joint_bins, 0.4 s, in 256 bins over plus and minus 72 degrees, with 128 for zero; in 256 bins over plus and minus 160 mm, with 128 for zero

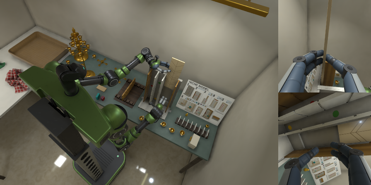R joints 19 0 130 22 -98 -15, 587 -280 1065, 95 17 -24, 26 -10 96, 30, tips 0 -24 145, 12 23 147, -12 23 147. L joints -18 57 56 95 -100 23, 689 -218 1306, 19 -98 2, -98 -19 0, 0, tips 0 8 145, 12 -9 146, -12 -9 146. Torso joints 633. Base. Camera -175 -521 2276, 47 30 -83, 61 -79 6

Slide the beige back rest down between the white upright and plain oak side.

121 139 116 121 130 129 61 128 128 128 128 128 128 128 128 128 128 128 128 128 128 128 0 128 128 128 128 128 128 128 128 128 128 128 128 128
